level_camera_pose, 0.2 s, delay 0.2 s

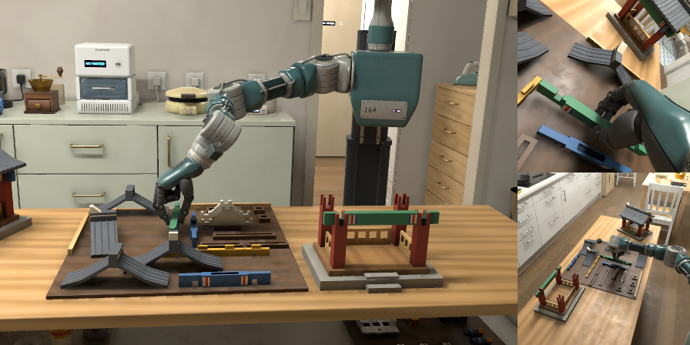R -177 428 1226, 1 100 -1, -99 1 -11, 11, tips 15 34 124, 24 61 126, 6 60 126, -10 40 61, -21 40 55. Base. Camera 480, 1 25 97, 100 -3 0
R456607556501600499401501489011t500500500i500500500m500500500r500500500l500500500 B500500500

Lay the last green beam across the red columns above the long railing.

R463589555501600499404500472000t502515495i499493498m500492497r500501496l500501497
